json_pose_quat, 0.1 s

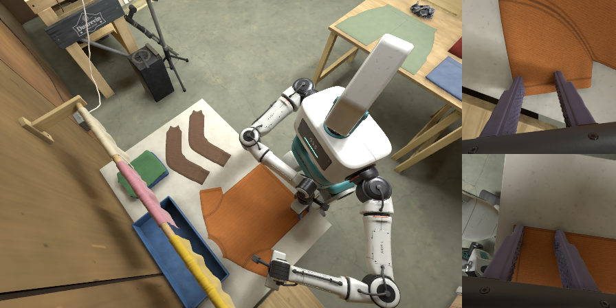R 213 190 17, -8 23 -97, 95 31 0, 45. L 459 343 16, 0 0 -100, -65 -76 0, 44. Base. Camera 571 272 1152, -13 -40 -91, -92 39 -4
{"right": {"position": [0.213, 0.190, 0.017], "rotation": [0.100, -0.584, -0.802, -0.072], "gripper": 0.045}, "left": {"position": [0.459, 0.343, 0.016], "rotation": [0.000, -0.938, 0.347, 0.001], "gripper": 0.044}, "base": [0.000, 0.000, 0.000]}

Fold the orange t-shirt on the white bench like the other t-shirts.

{"right": {"position": [0.213, 0.190, 0.014]}, "left": {"position": [0.459, 0.343, 0.014], "rotation": [0.000, -0.938, 0.346, 0.001]}}
